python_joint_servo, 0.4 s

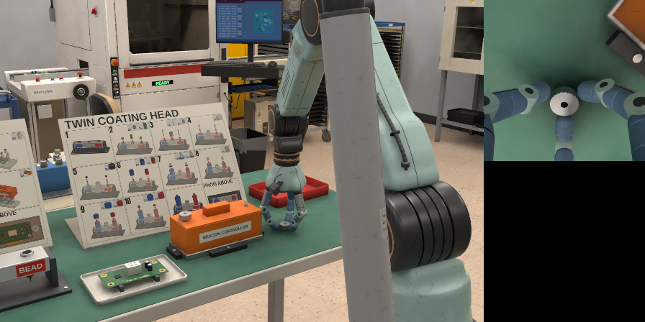R joints 29 23 108 7 41 -27, 388 -230 877, 0 0 -100, 99 -13 -1, 30, tips 0 -23 145, 20 11 146, -21 12 146. Torso joints 227. Base. Camera -362 715 1394, 66 -70 -29, -73 -69 0
arm.servo_j([0.514, 0.409, 1.880, 0.130, 0.714, -0.475])
arm.gripper.move(0.030)
arm.move_thumb(0.000, -0.023, 0.145)
arm.move_index(0.020, 0.011, 0.146)
arm.move_middle(-0.021, 0.012, 0.146)
torso.move(0.227)
base.move(0.000, 0.000, 0.000)

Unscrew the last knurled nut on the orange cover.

arm.servo_j([0.514, 0.387, 1.876, 0.126, 0.740, -0.462])
arm.gripper.move(0.035)
arm.move_thumb(0.000, -0.025, 0.146)
arm.move_index(0.022, 0.013, 0.146)
arm.move_middle(-0.022, 0.012, 0.146)
